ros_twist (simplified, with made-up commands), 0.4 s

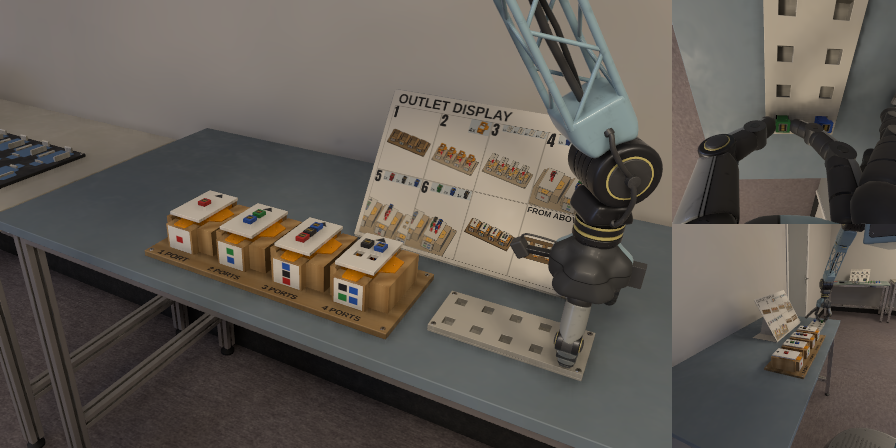R 616 -576 39, 5 1 -100, 97 22 5, 16, tips 0 -22 175, 30 122 158, 0 17 178, -30 123 159. Camera -120 -791 577, 66 60 -46, 68 -74 1

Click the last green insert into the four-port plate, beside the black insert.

twist: {linear: {x: 0.000, y: 0.000, z: 0.009}, angular: {x: 0.00, y: 0.00, z: 0.00}}
gripper: {position: 0.000}
thumb: {thumb_x: 0.000, thumb_y: 0.010, thumb_z: -0.003}
index: {index_x: 0.000, index_y: -0.024, index_z: 0.018}
middle: {middle_x: 0.000, middle_y: -0.010, middle_z: -0.004}
ring: {ring_x: 0.000, ring_y: -0.024, ring_z: 0.019}
